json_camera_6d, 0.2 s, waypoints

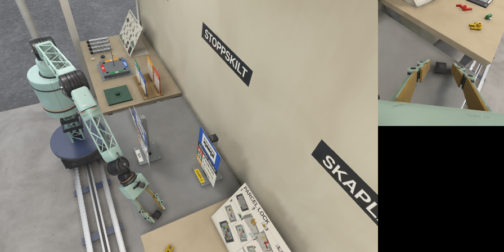R -182 474 1382, 53 79 31, -57 60 -57, 76. Base. Camera 1379, 4 -67 -74
{"arm": {"position": [-0.182, 0.474, 1.382], "rotation": [0.635, -0.125, -0.762, -0.567, 0.596, -0.569], "gripper": 0.076}, "base": [0.000, 0.000, 0.000]}

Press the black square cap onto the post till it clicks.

{"arm": {"position": [-0.183, 0.473, 1.381], "rotation": [0.630, -0.131, -0.766, -0.570, 0.592, -0.570], "gripper": 0.036}, "base": [0.000, 0.000, 0.000]}
